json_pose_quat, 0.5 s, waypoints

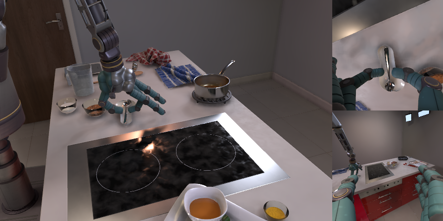R 616 6 380, 21 97 -13, 97 -22 -7, 202, tips 0 -119 232, 37 116 235, 0 116 235, -37 116 235. L 218 707 20, -16 10 -98, -19 -98 -7, 21, tips 0 27 207, 37 -162 208, 0 -23 210, -37 -162 208. Camera 1324 769 633, -87 9 -49, 13 99 -6
{"right": {"position": [0.616, 0.006, 0.380], "rotation": [0.432, -0.602, -0.452, -0.497], "gripper": 0.202, "thumb": [0.000, -0.119, 0.232], "index": [0.037, 0.116, 0.235], "middle": [0.000, 0.116, 0.235], "ring": [-0.037, 0.116, 0.235]}, "left": {"position": [0.218, 0.707, 0.020], "rotation": [0.041, -0.991, 0.090, 0.086], "gripper": 0.021, "thumb": [0.000, 0.027, 0.207], "index": [0.037, -0.162, 0.208], "middle": [0.000, -0.023, 0.210], "ring": [-0.037, -0.162, 0.208]}}

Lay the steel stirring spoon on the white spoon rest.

{"right": {"rotation": [0.432, -0.601, -0.452, -0.497]}, "left": {"position": [0.217, 0.703, 0.068], "thumb": [0.000, 0.027, 0.208], "index": [0.037, -0.165, 0.207], "ring": [-0.037, -0.163, 0.207]}}
